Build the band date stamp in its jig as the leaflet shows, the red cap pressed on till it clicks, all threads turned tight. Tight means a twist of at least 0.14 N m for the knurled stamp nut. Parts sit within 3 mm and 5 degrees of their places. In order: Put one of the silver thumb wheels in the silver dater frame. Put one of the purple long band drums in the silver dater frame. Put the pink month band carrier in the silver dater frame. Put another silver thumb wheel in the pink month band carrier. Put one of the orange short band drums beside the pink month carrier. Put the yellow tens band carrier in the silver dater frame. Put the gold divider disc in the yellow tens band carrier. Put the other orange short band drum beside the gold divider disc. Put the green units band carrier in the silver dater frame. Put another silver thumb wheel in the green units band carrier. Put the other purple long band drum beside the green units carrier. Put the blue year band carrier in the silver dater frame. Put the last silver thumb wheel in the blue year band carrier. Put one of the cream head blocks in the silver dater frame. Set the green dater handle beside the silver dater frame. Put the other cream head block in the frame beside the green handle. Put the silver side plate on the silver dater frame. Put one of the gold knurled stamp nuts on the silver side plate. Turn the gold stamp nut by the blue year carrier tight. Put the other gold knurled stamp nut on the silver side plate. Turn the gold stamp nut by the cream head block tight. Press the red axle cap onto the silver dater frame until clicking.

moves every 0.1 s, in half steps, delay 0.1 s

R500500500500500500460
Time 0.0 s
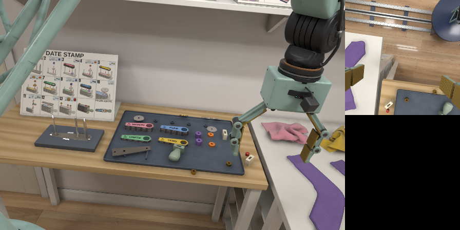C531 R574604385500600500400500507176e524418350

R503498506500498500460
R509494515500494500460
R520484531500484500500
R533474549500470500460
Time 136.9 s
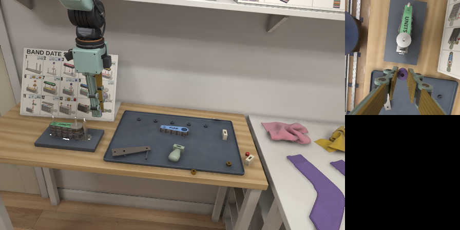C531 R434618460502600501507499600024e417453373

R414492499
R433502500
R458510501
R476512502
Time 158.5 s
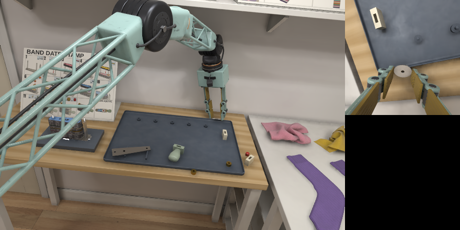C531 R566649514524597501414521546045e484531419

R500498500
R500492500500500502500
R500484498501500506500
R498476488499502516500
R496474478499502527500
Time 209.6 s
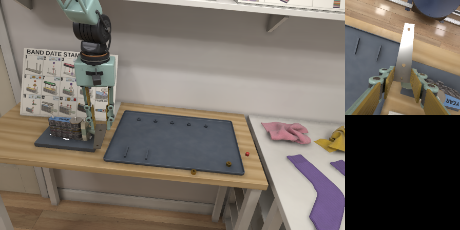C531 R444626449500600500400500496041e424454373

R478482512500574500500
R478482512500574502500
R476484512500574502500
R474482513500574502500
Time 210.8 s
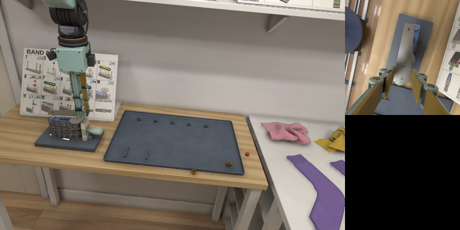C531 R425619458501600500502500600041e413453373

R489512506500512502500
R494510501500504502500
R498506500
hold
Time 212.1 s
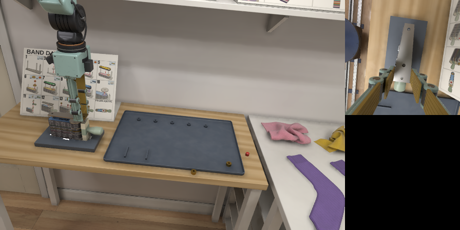C531 R423624459500600500507500600041e413455377

R500506500
R500506500
R500506500
hold
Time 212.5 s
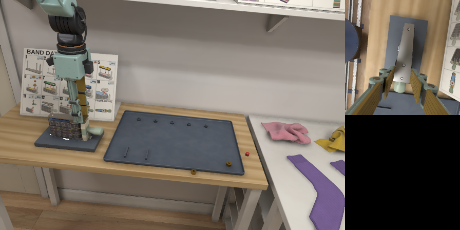C531 R424625459500600500507500600041e413456378

hold
hold
R500504500
R500508500
R500510500
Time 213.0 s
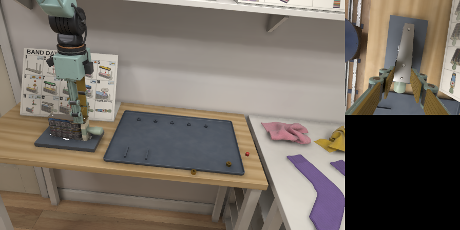C531 R424626459500600500507500600041e413456378

R500508500
hold
hold
R500500500
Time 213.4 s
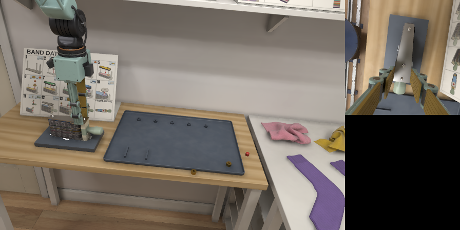C531 R423627459500600500507500600041e413456379

hold
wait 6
R500500500500500500510
R500500500500500500508
hold
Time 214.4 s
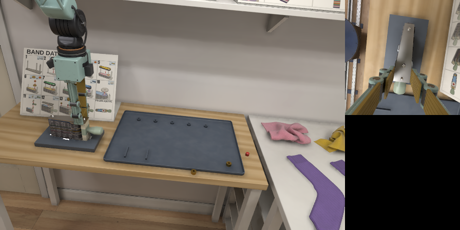C531 R423627459500600500507500600043e413456379

hold
R500498500
R500490500
R506480497
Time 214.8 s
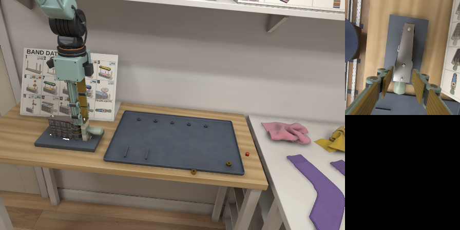C531 R423627459500600500507500600049e413456379

R521476492500496500500
R542480485500492502500
R567490474500482502500
R588500466500474500500
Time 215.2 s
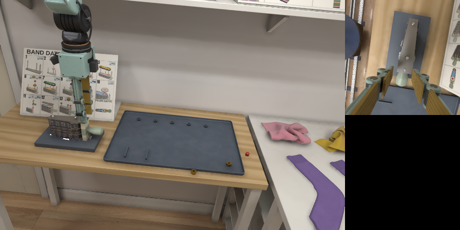C531 R430622457500600500502500600049e415454375

R597510465500466498500
R599516462500462498500
R601518460498458498500
R599518462497454496500
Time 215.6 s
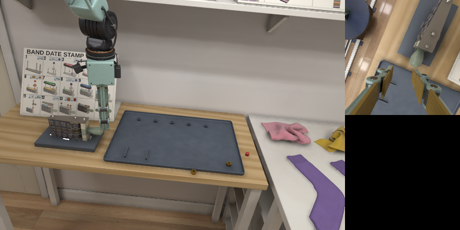C531 R453625448498600501472499596049e429454371

R599518462499452496500
R599518462499450496500
R601518462499448496500
R599520462499448494500
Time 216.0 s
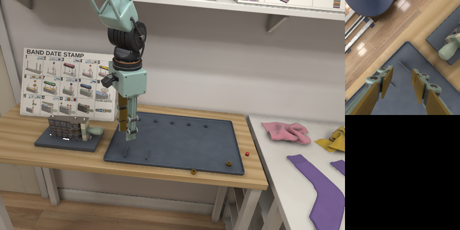C531 R475629440498600501438498578049e442456369

R599518462499450494500
R599518462499450494500
R601518462499450496500
R601518462499452496500
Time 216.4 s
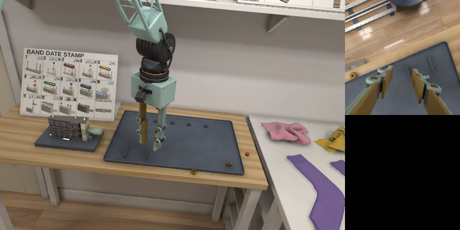C531 R494632432498600501415498553049e451458368

R601520462499456494500
R597520463499460494500
R593520463499464496500
R588522468497470496500
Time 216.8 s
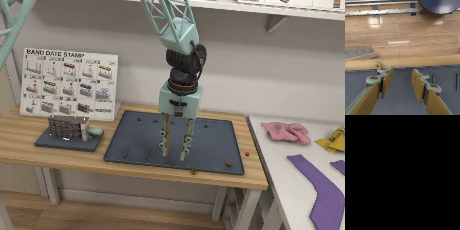C531 R515636424498600501403498523049e464462365

R572522473497478494500
R553518480499486494500
R534516488499492496500
R519512493499496496500
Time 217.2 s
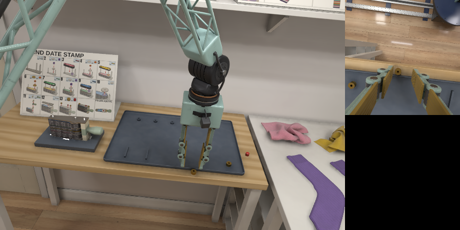C531 R530641419498600500400498508049e476467364

R508508499
R504504499
R502504500
hold
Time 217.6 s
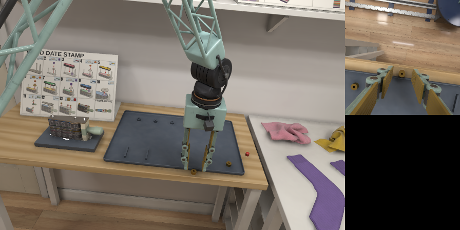C531 R531642418500600500400500507049e476468365

hold
R500502500500500500485
R500508500
R500518502
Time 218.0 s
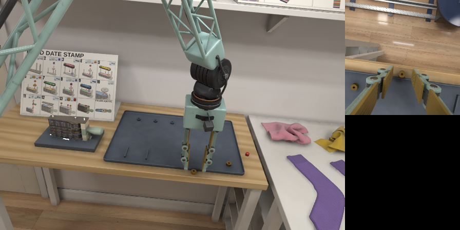C531 R531643418500600500400500507038e477468365

R500530502
R500536500
R498530500
R498518500
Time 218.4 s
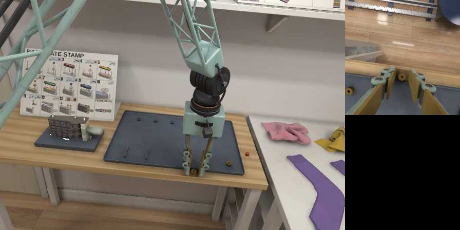C531 R531650418500600500400500507034e480472368

R500508500
hold
R500500500
hold
R500500500500500500476
hold
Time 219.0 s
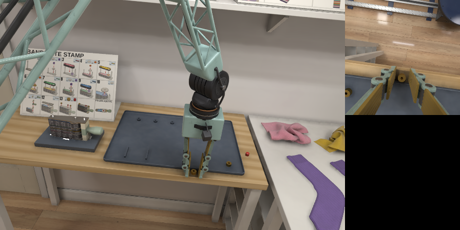C531 R531651418500600500400500507034e480472368

hold
hold
hold
hold
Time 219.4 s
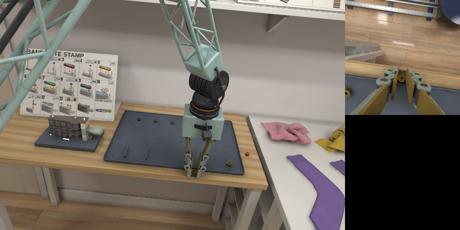C531 R531651418500600500400500507019e480472368

R500498500
R500488500
R498476500
R490464504500498500500
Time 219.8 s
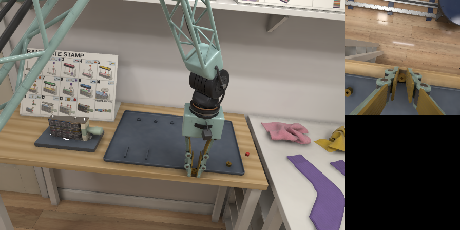C531 R531649418500600500400500507019e479472368

R479460508500492500500
R452460516500480500500
R425464525498468500500
R410470530498456500500
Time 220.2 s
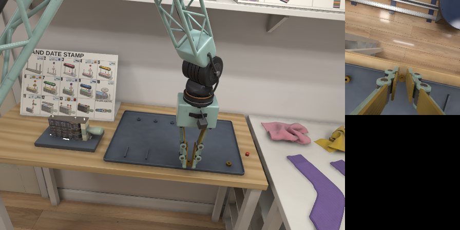C531 R521640422501600500400501493019e469465366

R404474531498450502500
R402478533501444504500
R400480534501438504500
R400480534499434504500
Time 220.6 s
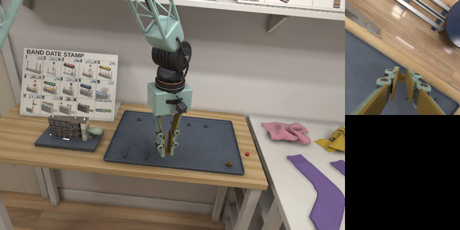C531 R503635428502600500409502458019e458460367

R400480534499430504500
R400482534499428504500
R402482531501428504500
R404482533501426504500
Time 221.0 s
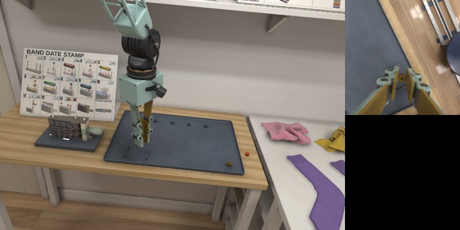C531 R479630436502600500449501414019e442455368

R406482533499426506500
R406482533499426506500
R408482532501426504500
R406482533501426504500
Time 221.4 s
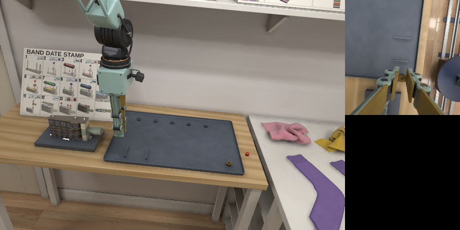C531 R458626443502600500503500400019e430453369

R404482533501426504500
R402482533499426504500
R400480534499428504500
R401482536501430504500
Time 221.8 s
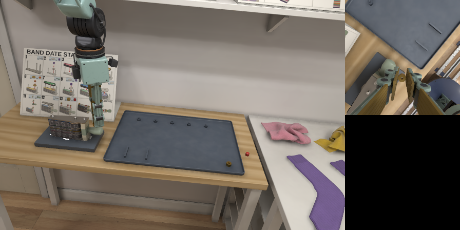C531 R440623449502600500550498413019e422452370

R400482534501434506500
R401482536501438506500
R401484536499444504500
R404488533499450504500
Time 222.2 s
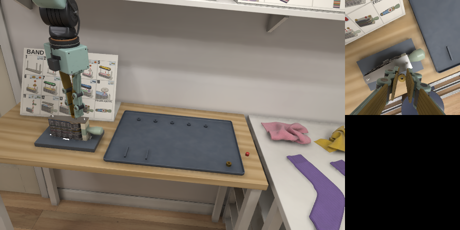C531 R416618457502600500587498451019e408452372

R410494532501458504500
R425502525501470506500
R443508520501480506500
R466514514501490504500
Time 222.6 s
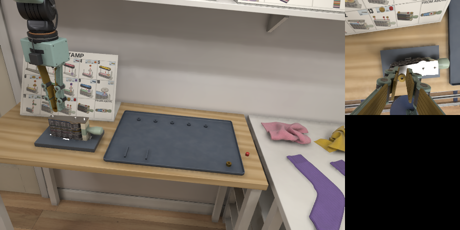C531 R399618462501600499596498473019e401454375

R481514507
R494512503
R498506502
hold
